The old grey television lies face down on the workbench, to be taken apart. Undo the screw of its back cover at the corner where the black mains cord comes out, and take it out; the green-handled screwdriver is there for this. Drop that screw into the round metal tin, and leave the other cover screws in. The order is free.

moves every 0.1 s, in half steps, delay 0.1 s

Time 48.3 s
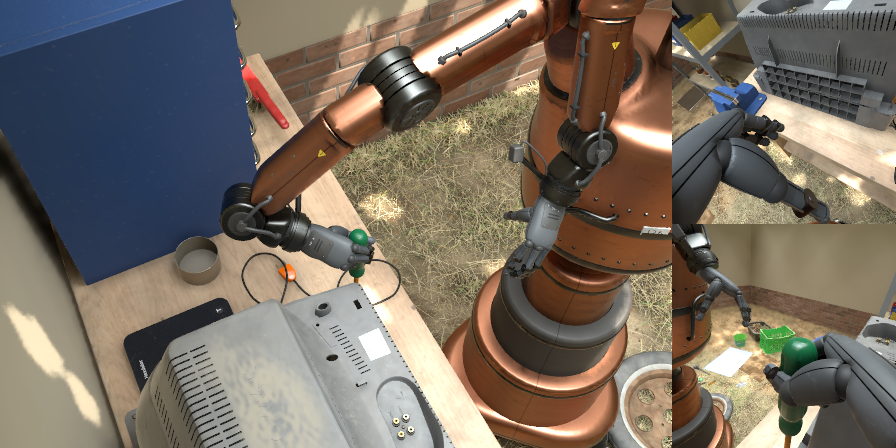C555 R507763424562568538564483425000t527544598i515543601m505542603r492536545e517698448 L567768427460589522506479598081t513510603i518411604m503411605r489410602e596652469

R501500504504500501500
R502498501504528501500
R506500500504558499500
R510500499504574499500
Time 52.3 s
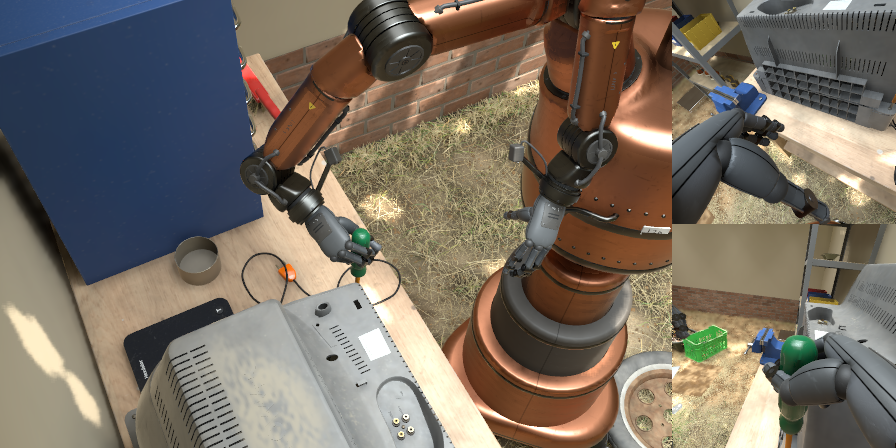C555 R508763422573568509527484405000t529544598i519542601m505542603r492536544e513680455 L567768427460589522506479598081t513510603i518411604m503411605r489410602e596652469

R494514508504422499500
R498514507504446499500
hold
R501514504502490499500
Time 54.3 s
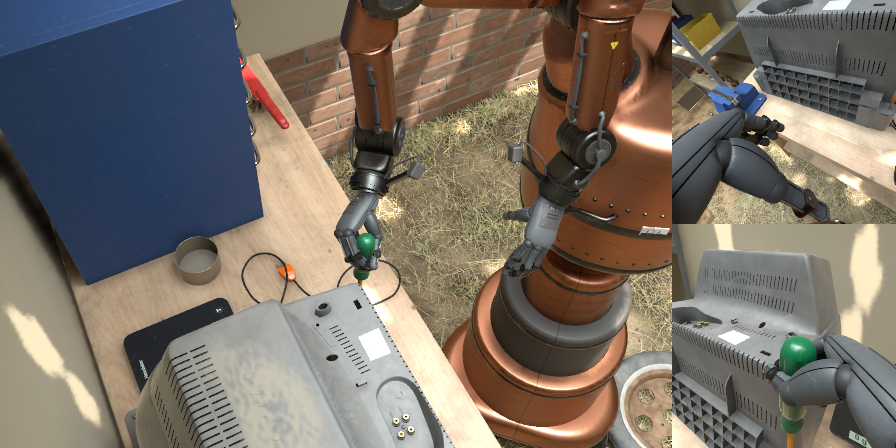C555 R508763414522567429411485458000t528543598i519542601m505542604r492537546e512663466 L566768427461589522506479598081t513510603i518411604m503411605r489410602e596651469

R492500488499592498500e512524442
R491500490498594501500
R489502491498594501500
R488500493498596501500
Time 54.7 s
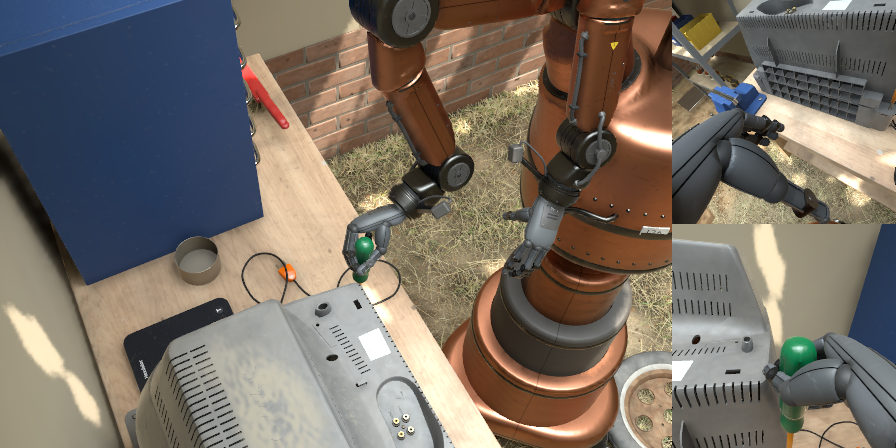C555 R505763412477567430403484516000t528543598i519542601m506542604r492537546e514668457 L566768427461589522506479598081t513510603i518411604m503411605r489410602e596651469

R487500498498600501500
R485500500498608501500
R488504502498600499500e514552464
R494514502499558498500t494525483e506544484
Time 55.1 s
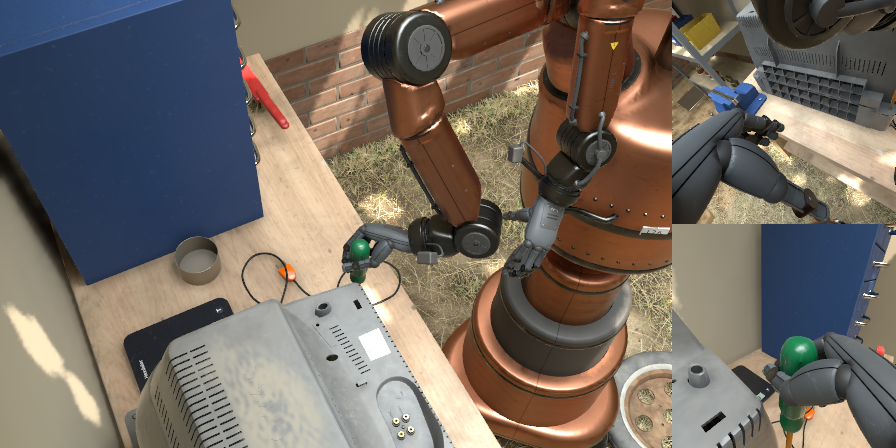C555 R500763413435567464440485579000t528544598i519542601m506542604r492537546e518676446 L566768427460589522506479598081t513510603i518411604m503411605r489410602e596651469

R500520500500506500500
R504522501498454501500t492524483
R506520498498418501500
R508520500500404500500
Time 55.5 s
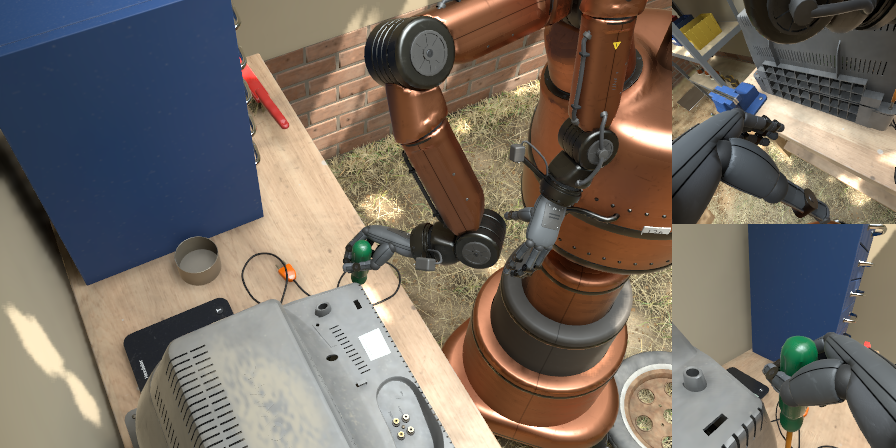C555 R502763412443567453427484566000t528544598i519542601m506542604r492537546e518676447 L567768427460589522506479598081t513510603i518411604m503411605r489410602e596652469

R508520500499402498500e482474543
R511520503499402498500
R514518504498402499500
R512518507497402497500e486484542
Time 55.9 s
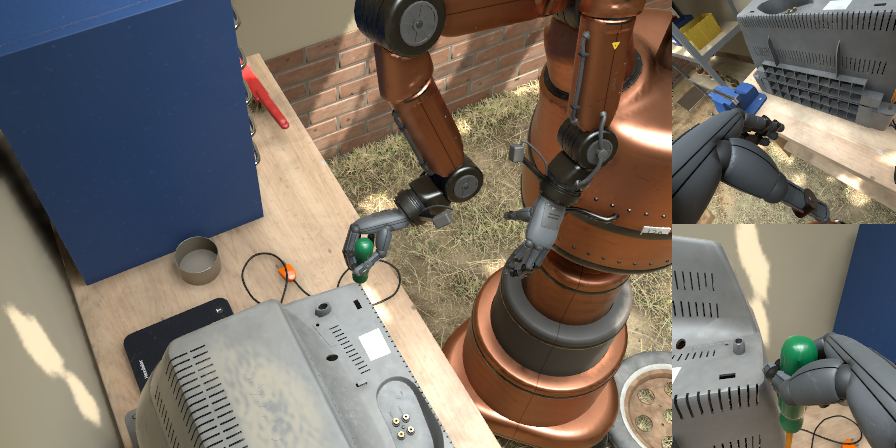C555 R505763412486568428401483503000t529544598i519542601m505542603r492536545e515667456 L567768427460589522506479598081t513510603i518411604m503411605r489410602e596652469

R511518509499402496500e490490535
R510518512499404496500e491502526
R508518514499404496500e491514517
R507518515501402496500e490526507
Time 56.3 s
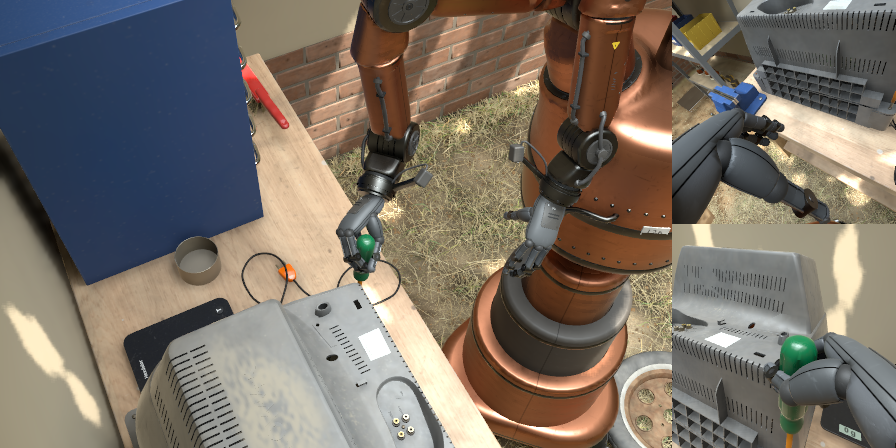C555 R509763415535568435422483440000t529544598i519542601m505541603r492536545e514663462 L567768427460589522506479598081t513510603i518411604m503411605r489410602e596652469

R503518516501400496500e491544490
R501518518501398496500
R499518519503396497500
R497518518505396496500
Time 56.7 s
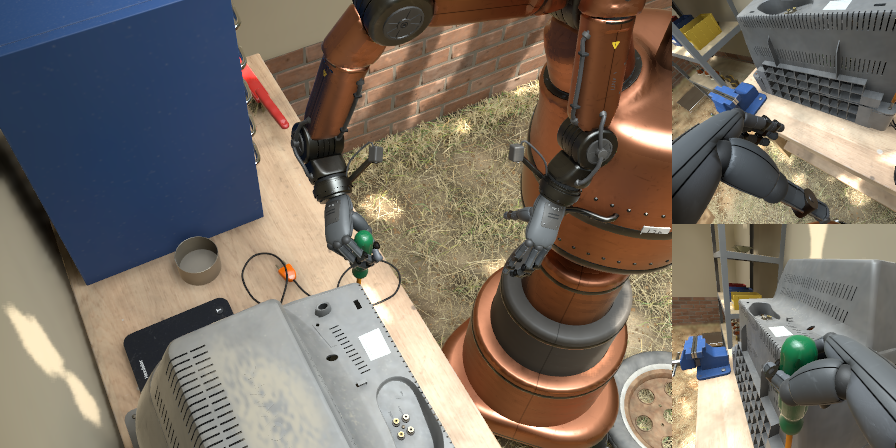C555 R510763418566568468472482405000t529544597i519542601m505541603r492536544e513668460 L567768427460589522506479598081t513510603i518411604m503411605r489410602e596652469

R494518516505394496500
R494518514504400499500
R495518512504412499500
R495518510506422498500
